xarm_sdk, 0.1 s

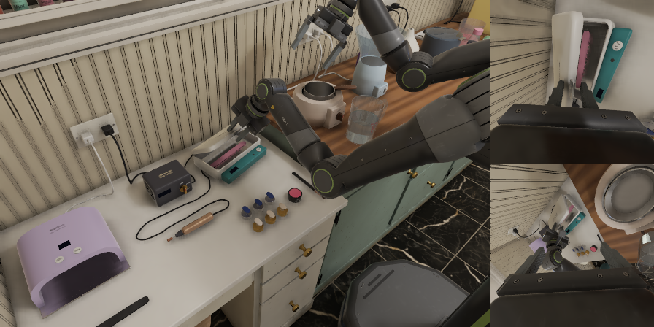R 602 102 344, 15 54 -83, -46 -70 -54, 110. L 670 333 125, 47 27 -84, -83 -19 -52, 32. Camera -20 816 758, 59 -45 -67, -61 -79 -1
right.set_servo_cartesian([601.6, 101.9, 343.8, -146.9, 8.1, -27.9])
right.set_gripper_position(850)
left.set_servo_cartesian([669.8, 333.5, 125.2, -148.3, 7.9, -72.6])
left.set_gripper_position(246)

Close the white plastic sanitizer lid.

right.set_servo_cartesian([601.5, 101.8, 343.9, -146.9, 8.1, -27.9])
left.set_servo_cartesian([656.2, 330.4, 103.9, -147.4, 7.4, -73.0])
